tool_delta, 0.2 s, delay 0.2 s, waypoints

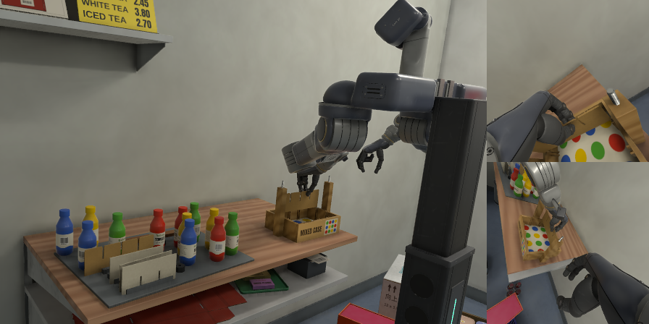R 559 315 1701, 0 100 0, -99 0 16, 38, tips 15 21 124, 24 73 125, 7 73 125, -9 40 66, -21 39 60. L 291 417 1632, -6 100 6, 67 9 -73, 0, tips 15 -40 124, 23 -52 125, 6 -54 125, -10 -43 56, -22 -42 51. Base. Camera 564, 1 19 98, 100 -8 0

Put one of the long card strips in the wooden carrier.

R500500500500500500501t500500500i500499500m500499500r500500499l500500500 L501502508500498500500t503486495i498508497m500506497r500501500l501501500 B499500500
